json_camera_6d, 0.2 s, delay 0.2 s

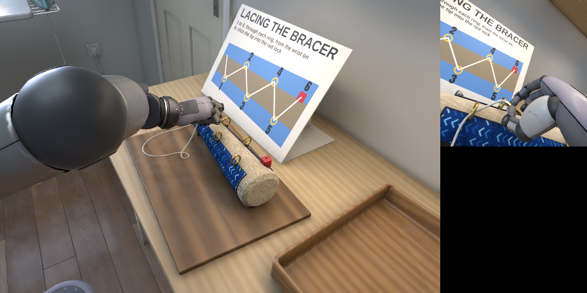R -18 -60 691, 38 34 86, 88 -41 -23, 0, tips 15 35 89, 15 49 91, 6 37 57, -8 35 50. Base. Camera 509, 1 -77 -63
{"arm": {"position": [-0.018, -0.060, 0.691], "rotation": [-0.278, -0.847, 0.454, 0.881, -0.413, -0.232], "gripper": 0.000, "thumb": [0.015, 0.035, 0.089], "index": [0.015, 0.049, 0.091], "middle": [0.006, 0.037, 0.057], "ring": [-0.008, 0.035, 0.050]}, "base": [0.000, 0.000, 0.000]}

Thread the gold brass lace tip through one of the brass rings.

{"arm": {"position": [-0.008, -0.060, 0.636], "rotation": [-0.276, -0.768, 0.577, 0.893, -0.427, -0.142], "gripper": 0.001, "thumb": [0.016, 0.036, 0.088], "index": [0.016, 0.047, 0.090], "middle": [0.006, 0.037, 0.057], "ring": [-0.008, 0.035, 0.050]}, "base": [0.000, 0.000, 0.000]}
